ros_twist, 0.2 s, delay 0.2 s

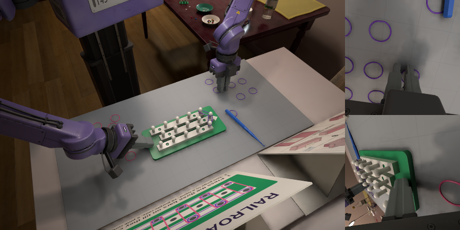R 444 -158 32, 20 76 -62, -15 -60 -78, 0. L 424 197 22, 13 -4 -99, -25 -97 0, 9. Base. Camera 760 -313 612, -48 38 -79, 64 77 -1

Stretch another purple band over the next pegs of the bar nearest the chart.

right_twist: {linear: {x: 0.000, y: 0.000, z: 0.000}, angular: {x: 0.00, y: 0.00, z: 0.00}}
right_gripper: {position: 0.000}
left_twist: {linear: {x: 0.002, y: 0.001, z: 0.001}, angular: {x: -0.01, y: -0.01, z: -0.01}}
left_gripper: {position: 0.009}
cmd_vel: {linear: {x: 0.000, y: 0.000}, angular: {z: 0.00}}
